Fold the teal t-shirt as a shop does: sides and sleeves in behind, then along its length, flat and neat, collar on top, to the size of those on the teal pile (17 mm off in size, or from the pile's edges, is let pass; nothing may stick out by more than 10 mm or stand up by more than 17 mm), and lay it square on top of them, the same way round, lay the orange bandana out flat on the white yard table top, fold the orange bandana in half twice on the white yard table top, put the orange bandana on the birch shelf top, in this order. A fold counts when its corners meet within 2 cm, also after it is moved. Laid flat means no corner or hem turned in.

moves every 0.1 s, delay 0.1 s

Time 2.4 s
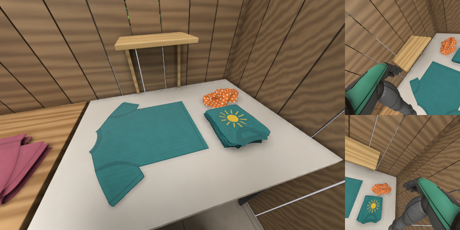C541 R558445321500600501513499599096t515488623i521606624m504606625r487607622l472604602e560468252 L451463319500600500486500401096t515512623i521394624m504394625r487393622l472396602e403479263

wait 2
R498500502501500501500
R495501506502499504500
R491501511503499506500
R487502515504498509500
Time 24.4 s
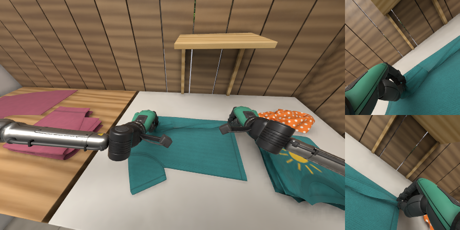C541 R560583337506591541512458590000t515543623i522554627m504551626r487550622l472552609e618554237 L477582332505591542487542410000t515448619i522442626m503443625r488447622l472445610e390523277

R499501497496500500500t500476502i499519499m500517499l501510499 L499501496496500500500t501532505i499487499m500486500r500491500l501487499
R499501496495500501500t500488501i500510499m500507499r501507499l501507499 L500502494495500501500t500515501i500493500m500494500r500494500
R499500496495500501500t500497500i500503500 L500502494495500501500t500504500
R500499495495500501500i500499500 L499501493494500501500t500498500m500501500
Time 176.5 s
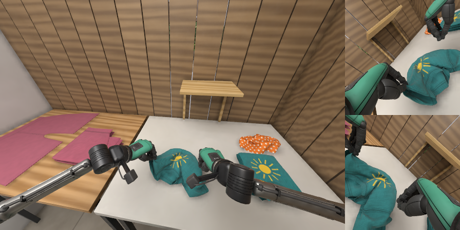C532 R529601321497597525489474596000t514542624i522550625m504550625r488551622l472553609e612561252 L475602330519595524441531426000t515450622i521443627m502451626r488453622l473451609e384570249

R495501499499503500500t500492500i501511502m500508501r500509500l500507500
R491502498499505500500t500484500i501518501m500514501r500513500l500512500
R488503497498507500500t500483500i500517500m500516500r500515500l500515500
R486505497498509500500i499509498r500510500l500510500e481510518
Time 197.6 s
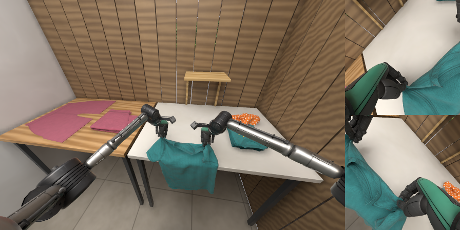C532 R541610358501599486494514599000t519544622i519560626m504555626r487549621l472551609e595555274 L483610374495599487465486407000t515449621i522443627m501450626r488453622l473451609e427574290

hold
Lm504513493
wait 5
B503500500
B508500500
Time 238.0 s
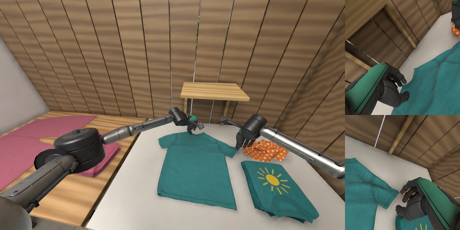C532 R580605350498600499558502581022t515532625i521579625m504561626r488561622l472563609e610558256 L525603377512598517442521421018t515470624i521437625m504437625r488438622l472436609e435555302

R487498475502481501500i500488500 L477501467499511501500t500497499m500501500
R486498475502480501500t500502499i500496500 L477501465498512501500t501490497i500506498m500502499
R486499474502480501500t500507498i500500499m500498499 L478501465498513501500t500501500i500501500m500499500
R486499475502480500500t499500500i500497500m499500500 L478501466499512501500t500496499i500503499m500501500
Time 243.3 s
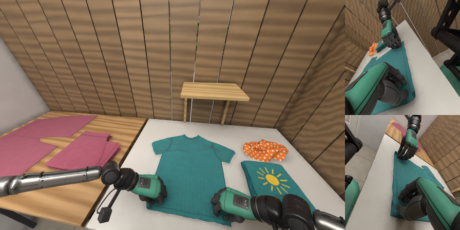C532 R541625288490599507413488548012t514533624i521560625m504560625r488561622l472563609e625549222 L480625298513599501401513499009t514465624i521440625m504440625r488439622l472437609e381549265

R487503483499496501500t504496501 L486503483t504510502
R488504484499496501500 L487503485t503510502
R489504486500497500500t504497501 L489504486
R492504489500497500500 L491504489
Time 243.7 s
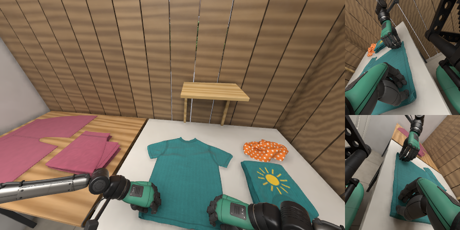C532 R537625282489599506411488543013t515532625i521560625m504560625r488561622l472563609e625550222 L475625291512599501401512499012t516467624i521440625m504440625r488439622l472437609e377545259

R494504492 L493504492
R497503495 L495504495t502508502
hold
R499504498t504497500
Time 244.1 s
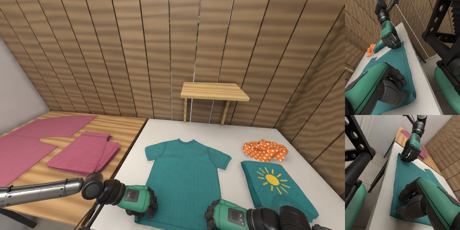C532 R534625279489599506409488541012t515533625i521560625m504560625r488561622l472563609e625550222 L473625289512599501401512499012t516467624i521440625m504440625r488439622l472437609e376544256

hold
Lt501508502
R499501499499499500500t503491501i500506500m500506500r500505500l500505500 L499502499t501515501i500493500m500493500r500494500l500494500
R499498499499498500500t502489501r500506500l500506500 L499499499499499500500t501517501
R499494500500497500500t501488501m500505500 L498495500499498501500t501516501l500495500
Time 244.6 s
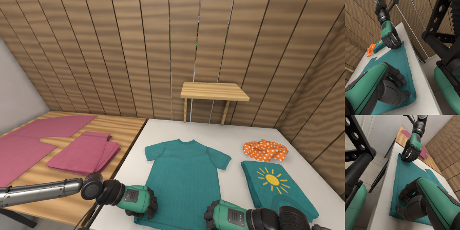C532 R534625279489599505409488540017t517531624i521563625m504563625r488564622l472566609e625550222 L473624288512599500401512499019t516471625i521437625m504437625r488436622l472434609e376543256

R500489500500496500500t500491500i500502500 L499489501500498501500t501511501
R499485501500495499500t499496500 L500484502500497501500t500503500
R498483501500494499500t498503500 L500482502500497501500t499493499
R496484502500493499500t497506500 L499483506500497501500t498490499
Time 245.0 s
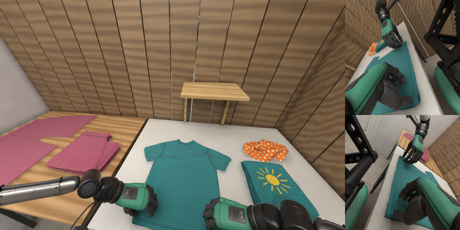C532 R534620279490599504407489534031t518521625i521566625m504566625r488567622l472569609e625549222 L473620289511599500401511495035t517483625i521433625m504433625r488433622l472431609e375542255

R495487502500492499500 L498485511500497501500
R490489503500492498500 L496488522500496501500
R483491504499493498500 L494490534499496501500
R474492506499493499500 L492491546499496501500t500499500
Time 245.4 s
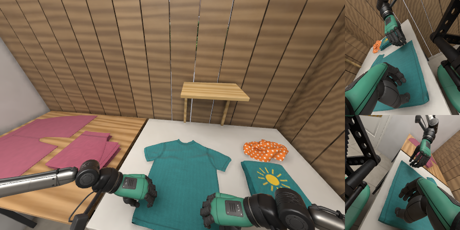C532 R531615279492600503403491524025t515526625i521566625m504566625r488567622l472569609e625550226 L471614295509600501401509490026t515474625i521433625m504433625r488433622l472431609e375540254

R467493507500493499500e486520535 L491491555500497502500
R461494508500492499500 L491493559500497502500e511506525
R458495508500492499500 L491494559500496502500e513505527
R457496507500493499500 L493497554500496501500
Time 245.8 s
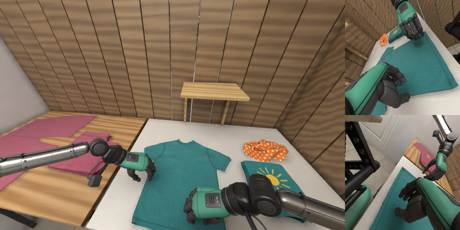C532 R517613282493600502401493514025t515527625i521566625m504566625r488567622l472569609e619558239 L468611317507600500401507486025t515474625i521433625m504433625r488433622l472431609e378543262

R458497507500493499500 L494500547500496501500
R457498506500493499500 L496501544501497502500
R455500505500493499500 L497503544501497502500
R451502504501493499500 L498505543500496502500
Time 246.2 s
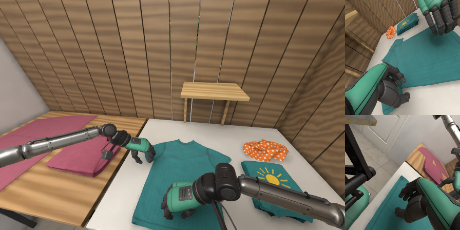C532 R500612285495600500400495504025t515527625i521566625m504566625r488567622l472569609e607566255 L465610336505600500402505481025t515474625i521433625m504433625r488433622l472431609e384545272

R448504504501492499500 L498507542500496501500
R448505503500492499500 L498508538501496501500
R451506502500493499500e453505526 L499509533501497502500e519504518
R459507501501493499500 L499509525500497502500e516502515
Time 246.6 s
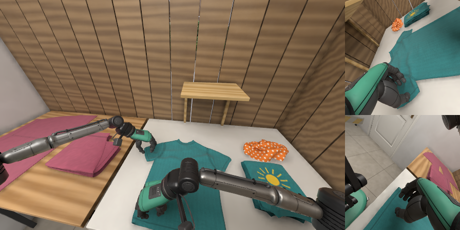C532 R479614286497600500400497493025t515527625i521566625m504566625r488567622l472569609e588572269 L464614352504600500403504476025t515474625i521433625m504433625r488433622l472431609e392549281

R469508500501493499500 L500509517500496502500
R481509500500493499500 L500509510501496501500
R490509500500494500500 L501509505501497501500
R495509500500494500500 L501509502500497501500
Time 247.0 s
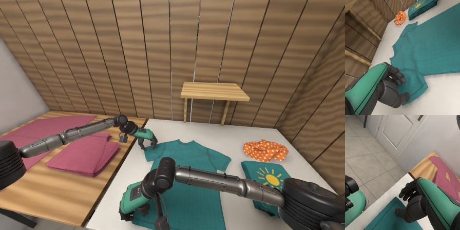C532 R468617287499600500401499484025t515527625i521566625m504567625r488567622l472569609e574573275 L464617359502600500404502471025t515474625i521433625m504433625r488433622l472431609e397550285

R498508500500495499500 L501508500500497501500
R499507500500496499500 L500506500500498501500
R499505500500497500500 L500505500
R500504499500498500500 L501503500500499501500
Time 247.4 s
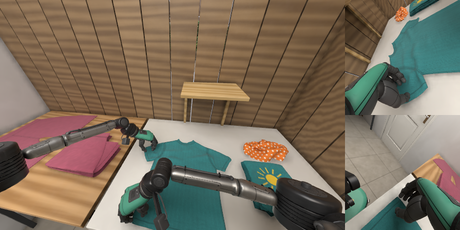C532 R467620287500600500403500477025t515527625i521566625m504567625r488567622l472569609e571573276 L464620359500600500405500468025t515474625i521433625m504433625r488433622l472431609e398551286

hold
hold
hold
R499502500 L499502499
R499505501 L498505499
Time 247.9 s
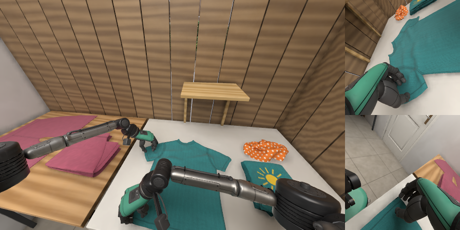C532 R467621286500600500403500476025t515527625i521566625m504567625r488567622l472569609e570574276 L465621359500600500405500467025t515474625i521433625m504433625r488433622l472431609e398552286

R499508501 L498508499
R499509501 L498509499
R499508500 L498508499
R499507500 L498507499
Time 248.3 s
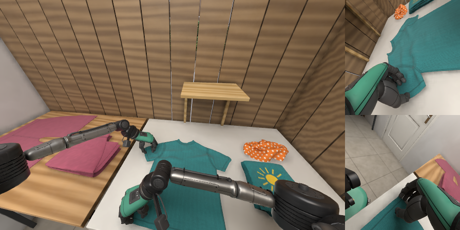C532 R466624287500600500403500476025t515527625i521566625m504567625r488567622l472569609e570575275 L464624359500600500405500467025t515474625i521433625m504433625r488433622l472431609e398553286

hold
Li500500501
L499504500500500500500m500500501
hold
hold
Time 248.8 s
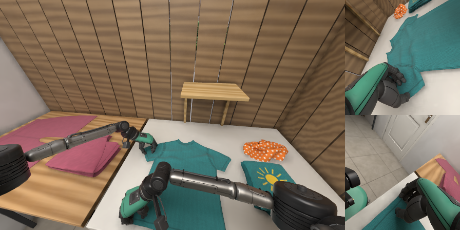C532 R466625287500600500403500476025t515526625i521566625m504567625r488567622l472569609e569575275 L464625359500600500405500467025t515473625i521434626m504434625r488433622l472431609e398553286

R502502501t500506500i500496500m500495500r500494500l500495500 L500504500t500494500i500506500m500505500r500506500l500505500
R503502501 L501504500
R504502502i500495500m500495500r500494500l500495500 L502505501t500494500i500506500m500505500r500506500l500505500
R503502501t500506500i500495500m500495500r500494500l500495500 L502505501t500494500i500507500m500505500r500506500l500505500
R503502501t500506500i500495500m500495500r500494500l500495500 L502505500t500494500i500506500m500505500r500506500l500505500
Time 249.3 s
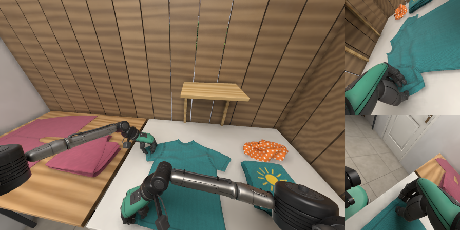C532 R467625287500600500403500476017t515530625i521562625m504562625r488561622l472564609e570575275 L464625360500600500405500467015t515468625i521439626m504439625r488439622l472436609e398553286

R503503501t500506500i500495500m500495500r500494500l500495500 L502505500t500494499i500507499m500505500r500506500l501505500
R504503502t500507499i500495500m500495500r500494499l501495500 L502505500t500494499i500507499m500505500r500506500l501505500
R504503501t500507499i500495500m500495500r500494499l501495500 L502505500t500494499i500506499m500505500r500506500l500505500
R502503501t500506500i500494500m500494500r500494500l500495500 L501505500i500505500m500505500r500506499l500505500
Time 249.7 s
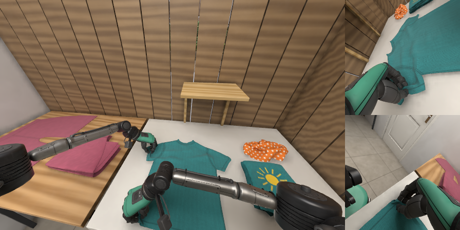C532 R468625288500600500403500476005t515536625i521557626m504556626r488554622l472558609e571575275 L466625360500600500406500467003t515463625i521446625m504445625r488446622l473442609e399554287

Rt500505500i500494500m500494500l500495500 Lt501499500i500505499m500505500r500505499l500505500
Rt500501499i500492498m500493499r500497500l500495500 Li500505499m500505500l500505500
Rt500511497m500495498l500496500 Lt501495499i500502499m500501500l500504500
Rt502527489i499486494m501492495l500497500 Lt502480493i499509496m500503497
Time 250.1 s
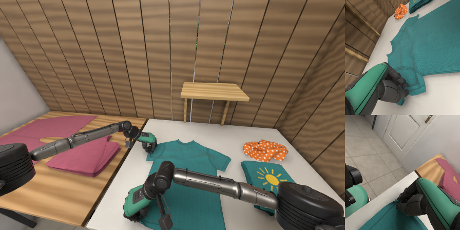C532 R469625288500600500403500476001t515537626i521553626m504552627r488548622l472552609e571575275 L466625360500600500406500467000t515464625i522450626m504450626r488452621l472448609e400554287

Rt505542480i498481491m501488493r500499500 Lt504466485i498516492m501507495
Rt505545476i497478489m502486492 Lt506457477i497521489m501511494
Lm501510495
Rt506544476
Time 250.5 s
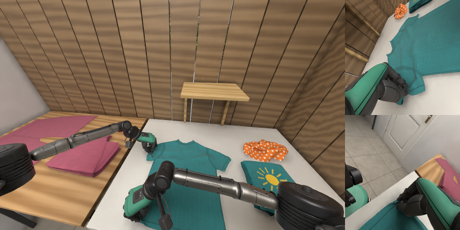C532 R469625288500600500403500476000t515538626i521552626m501552627r488547622l472549609e571575275 L466625360500600500406500467000t514462625i520449626m504450625r488453621l472451609e400554287

hold
Ri497475488
R501502500 L500503499
R501500500500501501500 L501499499499501501500
R501497500500502501500 L502492500499503502500
R502494500499503502500 L505484500499504502500
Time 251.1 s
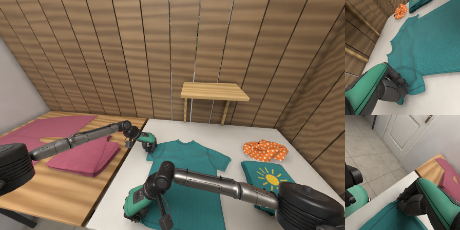C532 R469625288500600500403500476000t515538626i522553626m501552627r488547622l472549609e572575274 L466625360500600500405500468000t515461625i521449626m505450625r488453621l472451609e400554287

R504490500499503503500 L508477499500504502500
R505488499499504503500 L512476497499504503500e503487506
R506488498500504504500 L516476497499505503500
R508490498500505504500 L519478497499506504500
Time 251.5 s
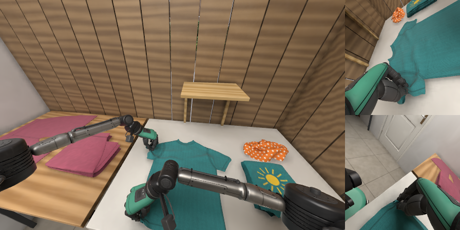C532 R470622288496600499402496481000t515538626i522553626m501552627r488547622l472549609e575575273 L469617359496600499404496473000t515461625i521449626m505450625r488453621l472451609e401550289

R510491498499506505500 L520480497499508505500
R510491497499509507500 L522481497499511507500
R511492497499511509500 L524483497499513509500
R512493497499512510500 L526484496499514510500
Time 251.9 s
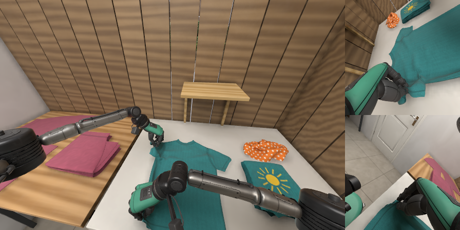C532 R473618287489599499401489489000t515539626i522553626m501552627r488547622l472549609e582575269 L477609358489599499402489484000t515461625i521449626m505450625r488453621l472451609e406546293

R512494498500511509500 L524487496499513510500
R510496498500509508500 L521490496499511508500
R507498498500506505500 L514494497500508505500
L507497499
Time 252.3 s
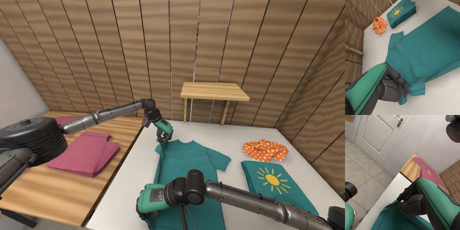C532 R477615286476597501403476504000t515539625i522553626m501552627r488547622l472549609e591578261 L486603357476597500403476502000t515461625i522449626m505450625r488453621l472451609e417543300

L501500500500501501500
L500500500
hold
hold
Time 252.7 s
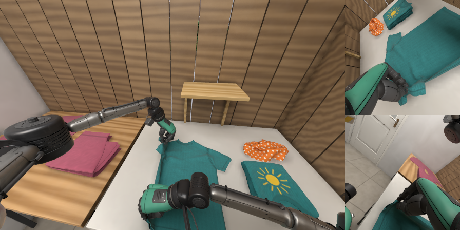C532 R478615286475597502403475507000t515539625i522553626m501553627r488547622l472549609e593578259 L487603357474597501404474505000t515461625i522449626m505450625r488453621l472451609e419543301

hold
hold
hold
R503499499500502503500 L505500499500503502500
R506498499500504505500 L512499498501507505500e515494506
